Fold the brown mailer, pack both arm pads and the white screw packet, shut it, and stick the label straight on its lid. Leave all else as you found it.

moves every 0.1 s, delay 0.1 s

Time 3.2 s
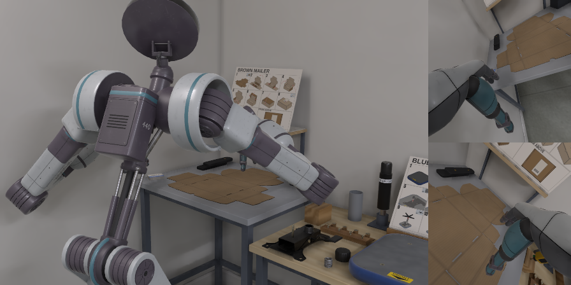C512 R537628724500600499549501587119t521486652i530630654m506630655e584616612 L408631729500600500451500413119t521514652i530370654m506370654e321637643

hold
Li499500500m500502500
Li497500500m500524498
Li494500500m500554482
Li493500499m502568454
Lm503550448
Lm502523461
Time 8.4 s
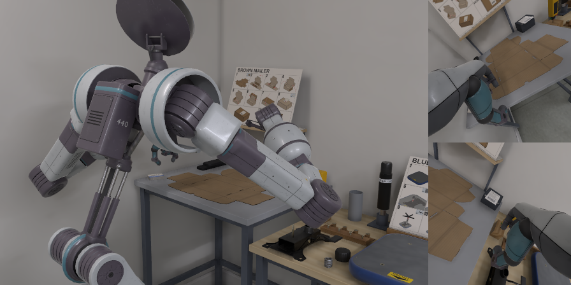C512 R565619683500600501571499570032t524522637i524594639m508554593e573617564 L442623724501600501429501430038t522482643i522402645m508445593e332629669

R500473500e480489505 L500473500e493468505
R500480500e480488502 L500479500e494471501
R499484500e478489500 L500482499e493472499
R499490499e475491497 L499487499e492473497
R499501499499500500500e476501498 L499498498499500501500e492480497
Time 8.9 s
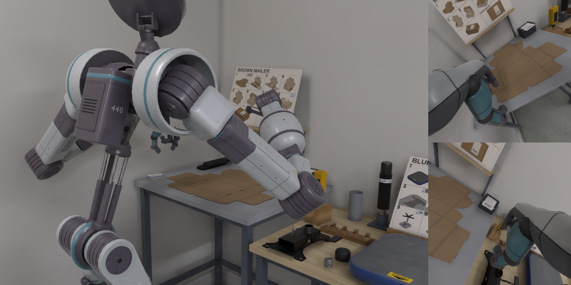C512 R564606683500600501571499570032t524522637i524594639m508554593e562611566 L442610724501600501429501430038t522482643i522402645m508445593e328612671

R499507499e484507500 L499504499e495491498
R499507500e494507501
R501498501500501500500
hold
R500499501500499500500 L501499500500501500500
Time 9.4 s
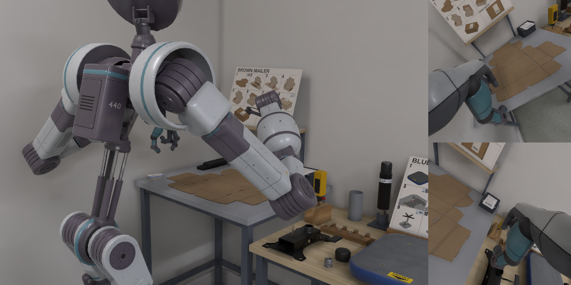C512 R564608682499600499572501570032t524522637i524594639m508554593e555612566 L442611724500600500429500430038t522482643i522402645m508445593e326607671

R497508514502489499500 L514507508501511500500
R493519530503477499500 L532516519502524500500
R492528541503469500500 L543522527502532500500
R492528545504467500500 L546523529502534499500e524487540
R491528543505467500500 L545523528502533498500e531493537
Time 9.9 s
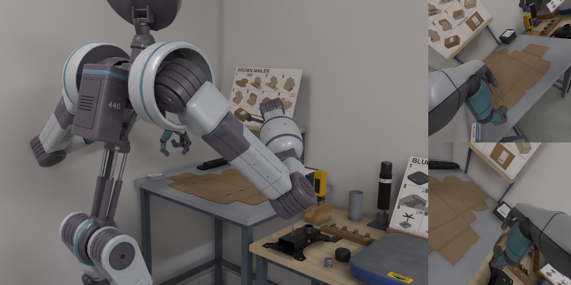C512 R561616695500600502544499590032t524521637i524594639m508554593e555612567 L455618732499600503409500459038t522482643i522402645m508445593e330602681

R490527540505468501500 L543521525502532498500e538498535
R491526540505468501500 L542520524502532498500e545502532
R492525541505468501500 L543521525502533498500e553505529
R492527542505468501500 L545523527502533499500e560507527
R491529543505468501500 L545523527502533499500e566506526
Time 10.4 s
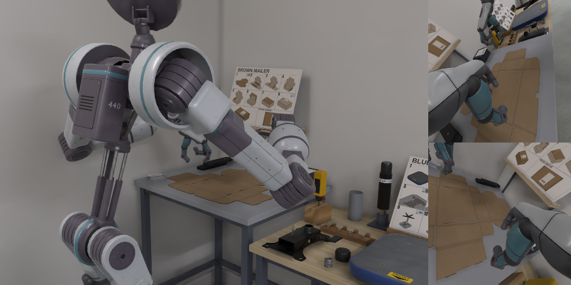C512 R557630717497600507488493599032t524521637i524594639m508554593e556607577 L477630745502600506401501517038t522482643i523402645m508445593e351601700

R491529543505468501500 L545522526502533499500e570503524
R491527542505468500500 L543520525502532499500e573497522
R492520532504475500500 L533515519502525500500
R495508516502488500500 L517507509502512500500
hold
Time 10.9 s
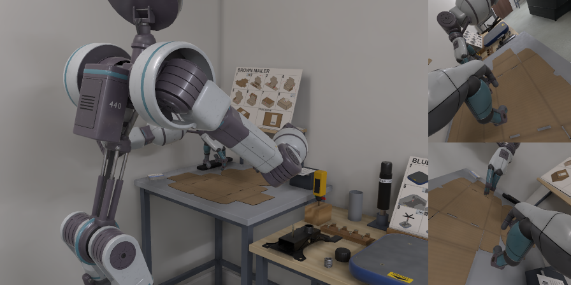C512 R553644737492599511441486579032t524521637i524594639m508554593e550597603 L498640758505600506423501564038t522482643i522402645m508445593e386601711

R499498498
hold
hold
hold
L500500502
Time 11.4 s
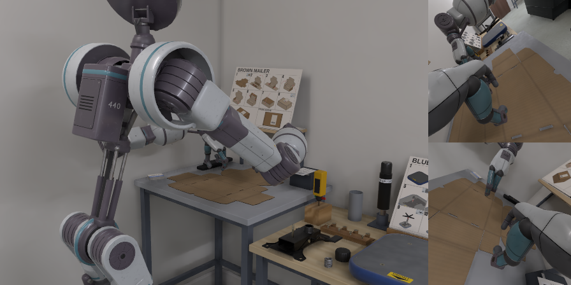C512 R552644736492599511441486579032t524521637i524594639m508554593e549597604 L498640757506600507423500564038t522482643i522402645m508445593e388601712

R500499501 L500500502
hold
hold
hold
R501522503 L499511502
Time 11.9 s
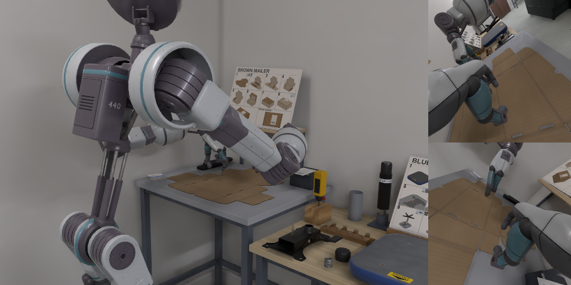C512 R552644737492599511441486579032t524521637i524594639m508554593e549597605 L498640758506600507423500564038t522482643i522402645m508445593e388601712

R501540504 L498521504
R500535503 L497528504
R501511502 L498524505
L498519503
L499517500
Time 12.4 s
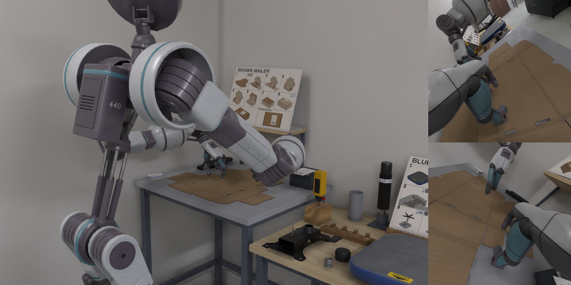C512 R553655738492599511441486579032t524521637i524594639m508554593e545598607 L497651760506600506423500564038t522482643i522402645m508445593e389603710

L500516499
L500515500
L499515500
L500514500
R500500500 L500509500
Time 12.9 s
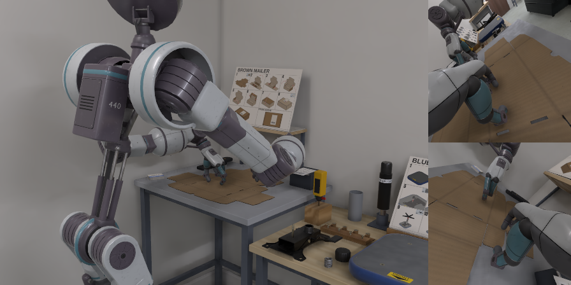C512 R553655738492599511441486579032t524521637i524594639m508554593e545599607 L497658760506600507423500564038t522482643i523402644m508445593e389605708

Lt500501500
hold
hold
hold
hold
R501499501 Li500499501
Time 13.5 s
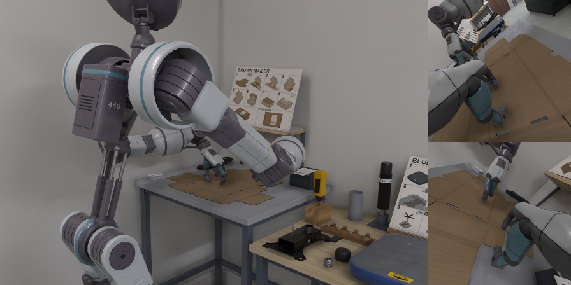C512 R553655738492599511441486579032t524521637i524594639m508554593e545599607 L497659760506600507423500564038t522482643i522402644m508445593e390605708

R501498502 Lt501501501
hold
Li500499502
hold
hold
R500506502500499500500 L500514500
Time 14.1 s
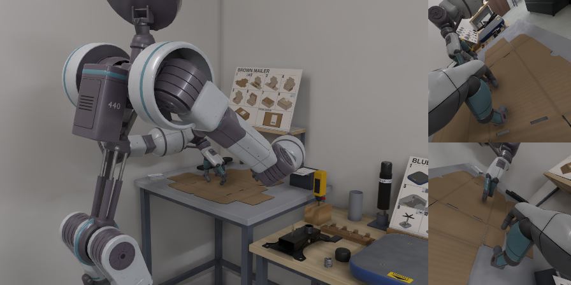C512 R553654738492599511441486579032t524521637i524594639m508554593e545598607 L497659760506600507423501564038t522482643i522402645m508445593e390605708

R500512502 L500518500t501501501
R499516502 L500519500
R500516503
R498510507
R496504510 Li499498502
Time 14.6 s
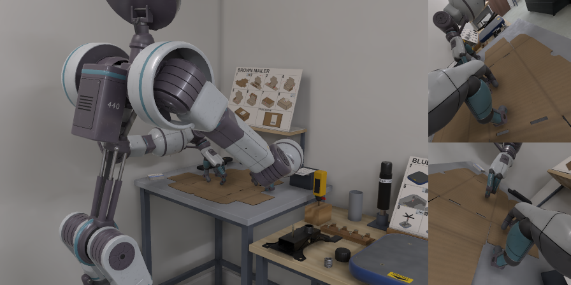C512 R552660738492599511440486579032t524521637i524594639m508554593e543599608 L497659760507600507423501564038t522482643i522402644m508445593e390606708

R494500511
R495500509
R497501507 Lt501501502
Rt500503499 Li499497502
hold
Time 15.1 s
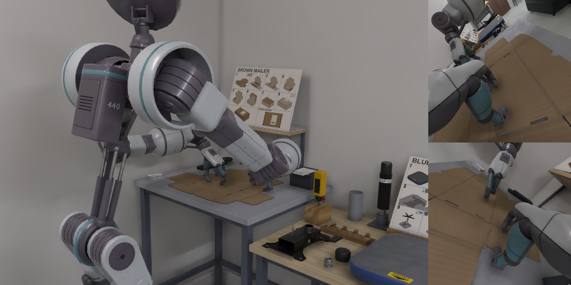C512 R550660740492599511440486579035t524519638i524594639m508554593e541598611 L497659760507600507423500564038t522483643i522403644m508445593e390606708

Rt500504498
R499501505t500505498 Lt501500501i499496502
R499497504 Li499495502
R499492502501500501500 Lt501499501
R498488503t501505497 Li499495503
R497488505t501505497
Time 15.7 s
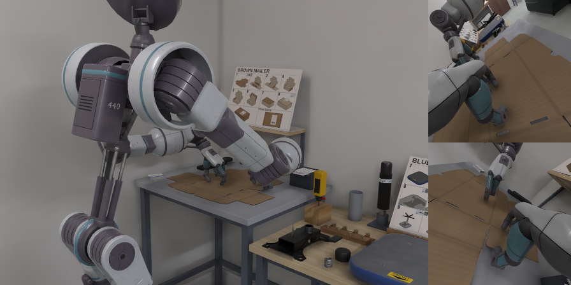C512 R550658740492599512440486578032t523521637i524594639m508554593e542599610 L497659760507600507423500564038t522482643i522402644m508445593e390606708

R496488507500500501500
R495488508501500502500
R491485511 Li499495502
R487481515501500502500
R483480519502500502500t501502500 Li499494502
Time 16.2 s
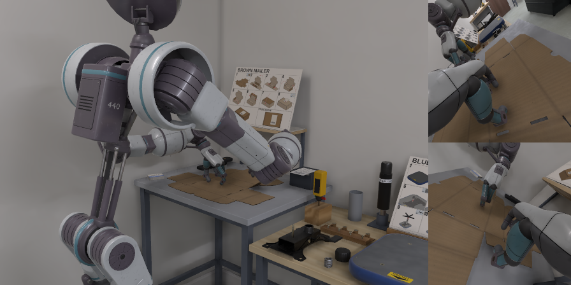C512 R548649742490599513440484578030t523523635i524594639m508554593e543598610 L497658760507600507423501564038t522482643i522403645m508445593e390606708

R481485521502500502500
R480491522502500502500t502500501 Lt502500502
R479496524502500502500
R480503524t500498501e490493516
R480508524502500501500t499498501e494489515
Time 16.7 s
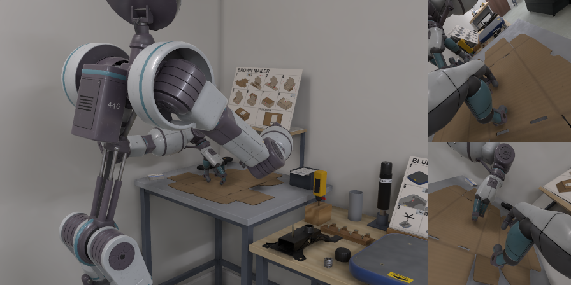C512 R537642752487598517440479578030t525524635i524594639m508554593e539595617 L497658760507600507423501564037t522481643i522402645m508445593e390606708

R482517521502500502500t499498501e496488513 Lt502501501
R484522519502500502500e495488513 Lt502502501
R486526517e492490514
R489522514501500501500e494490512
R499495506500500500500e513484501
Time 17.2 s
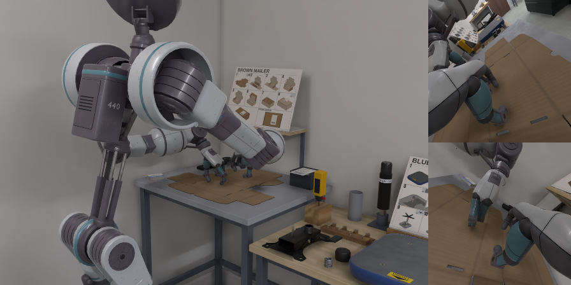C512 R527651762485597519441476577031t524522637i524594639m508554593e535589625 L497658760507600507423501564038t522482643i522402645m508445593e390606708

R512468494498501498500e533480487 Li499494502
R520460477497500498500e544487470
R521473462e545500458
R522484454e543507450
R521488453e536509448 Lt502502502
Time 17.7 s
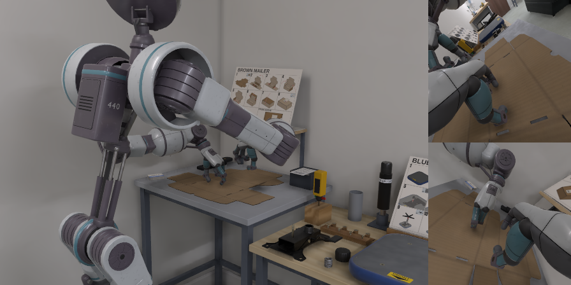C512 R534637751488598517441479578031t524522637i524594639m508554593e550583616 L497658760507600507423501564038t522482643i522402645m508445593e390606708

R518499450e526515447
R517510448499500501500 Lt502502501
R517514448
R517516449 Lt502503501
R516523453498498500500
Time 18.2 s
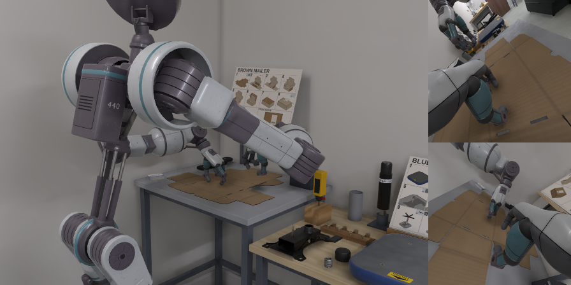C512 R542638723488598517441479578031t524522637i524594639m508554593e565590588 L497658760507600507423501564038t522482643i522402645m508445593e390606708

R517531459496497499500
R516540466495496498500e504507475
R516542472495496498500e502506482 Li499493501
R511529483
R505512495 L500519500
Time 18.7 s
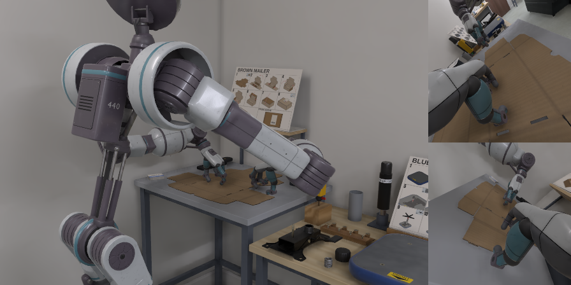C512 R550654703491599512436485576031t524522637i524594639m508554593e569595570 L497659760507600507423501564038t522482643i522402644m508445593e390606708

Li499493502
hold
hold
R501502502499500500500
R501500510
R501496524 Li499493503
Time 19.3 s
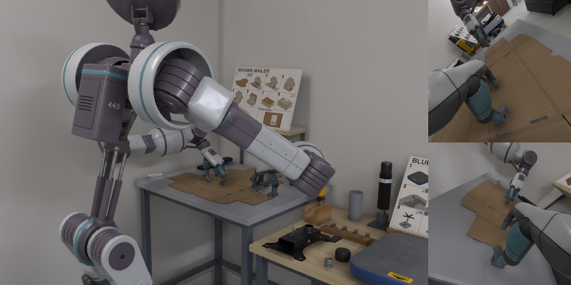C512 R550655703491599511436486576031t524522637i524594639m508554593e569595569 L497659760507600507423500564038t522482643i522402644m508445593e390606708

R501493534500501500500
R501491536500502500500
R501492536
R501491536501501501500
R500492536501502501500
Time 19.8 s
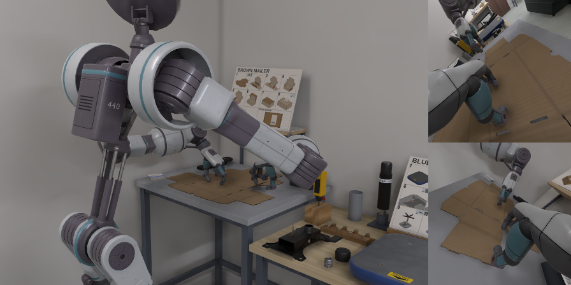C512 R550650717490599511437485576031t524522637i524594639m508554593e565592584 L497659760507600507423501564038t522482643i522402645m508445593e390606708

R501492536501502500500
R501491536e490487532
R501492536501501500500e489486532
R502499529
R504514516500501499500
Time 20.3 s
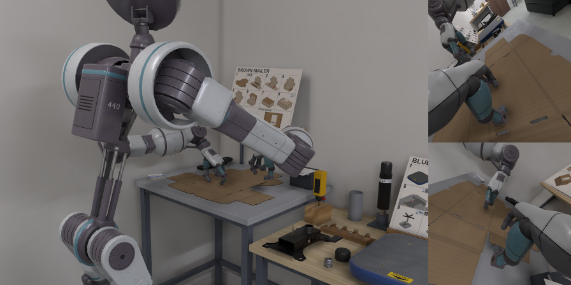C512 R550644735489599513439483578031t524522637i524594639m508554593e559587601 L497659760507600507423501564038t522482643i522402645m508445593e390606708

R503520508499501499500
R499515507
R496506509
R494505509
R493505509
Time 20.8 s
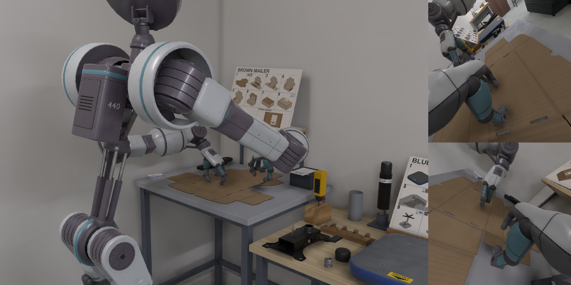C512 R550649740490599513440484578031t524522637i524594639m508554593e554587608 L497659760507600507423501564038t522482643i522402645m508445593e390606708

R493504509
R496503508 Li499492503
Lt502502501
hold
R501503502 Li499492502
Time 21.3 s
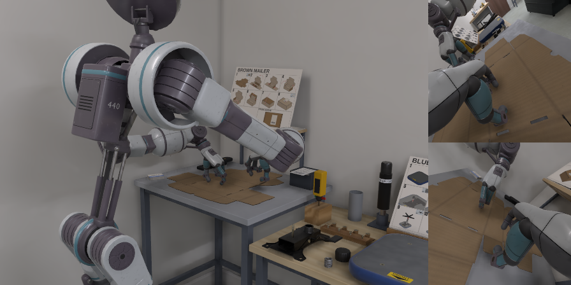C512 R547650743490599513440484578031t524522637i524594639m508554593e552587610 L497658760507600507423501564038t522482643i522402645m508445593e390606708

hold
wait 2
R501505503
R501506503
R501506503 Li499492502
hold
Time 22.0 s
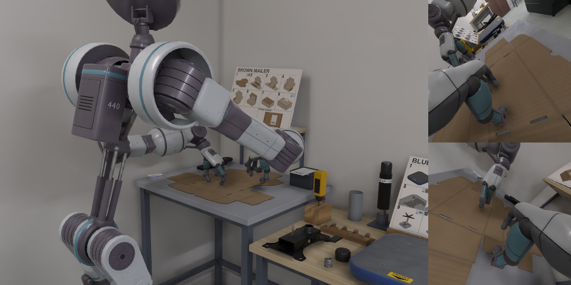C512 R546650744490599513440484578031t524522637i524594639m508554593e552587611 L497659760507600507424501564038t522482643i522402645m508445593e390606708

hold
R502503501
R508506495501500501500
R514510489
R513519491 Lt501503501
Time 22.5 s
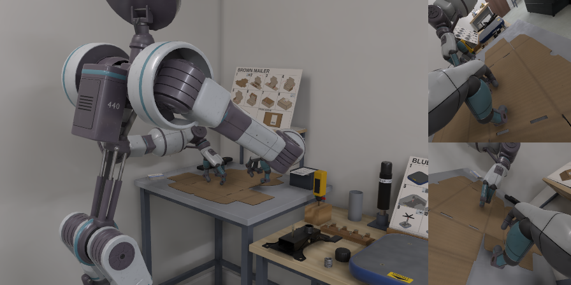C512 R548651742490598514440483578031t524522637i524594639m508554593e552588609 L497659760507600507424501564038t522482643i522401645m508445593e390606708

R506523499
R496520507
R491509512
R490500513 Li498491502
R492497511499500499500e499493508
